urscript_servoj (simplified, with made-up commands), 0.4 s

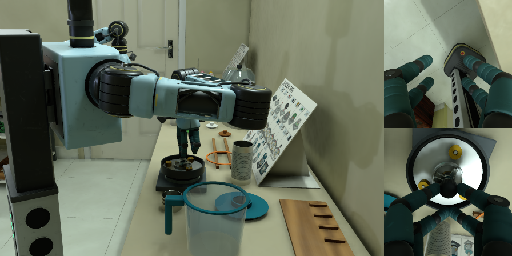R joints 83 34 -89 127 -99 93 -159, 338 -63 101, 5 -2 -100, 31 95 0, 18, tips 19 -16 130, 19 18 131, -19 7 127, -19 -4 126. L joints 122 106 -98 134 -80 112 -32, 289 392 215, 0 0 -100, 47 -88 0, 42, tips 18 29 131, 19 -29 131, -19 -29 131, -19 29 131. Torso joints 677. Base. Camera -199 -992 521, 48 82 -31, 87 -50 2
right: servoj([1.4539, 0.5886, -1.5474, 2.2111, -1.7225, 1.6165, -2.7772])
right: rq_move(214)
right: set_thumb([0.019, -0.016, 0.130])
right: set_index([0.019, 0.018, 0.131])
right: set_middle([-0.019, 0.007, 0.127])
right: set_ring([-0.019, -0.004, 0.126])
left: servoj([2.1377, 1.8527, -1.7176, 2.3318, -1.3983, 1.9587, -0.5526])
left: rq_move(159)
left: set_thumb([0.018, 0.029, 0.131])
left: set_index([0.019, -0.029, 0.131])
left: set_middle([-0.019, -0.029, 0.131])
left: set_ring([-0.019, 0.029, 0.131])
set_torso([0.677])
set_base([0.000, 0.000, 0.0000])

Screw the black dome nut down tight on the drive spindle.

right: servoj([1.4046, 0.6223, -1.5173, 2.2219, -1.7179, 1.6648, -1.8968])
right: rq_move(248)
right: set_thumb([0.018, -0.003, 0.125])
right: set_index([0.019, -0.003, 0.122])
right: set_middle([-0.019, -0.001, 0.123])
right: set_ring([-0.019, 0.004, 0.122])
left: servoj([2.1369, 1.8478, -1.7190, 2.3298, -1.3981, 1.9570, -0.5500])
left: rq_move(158)
left: set_middle([-0.019, -0.030, 0.131])
set_base([0.000, 0.000, 0.0001])
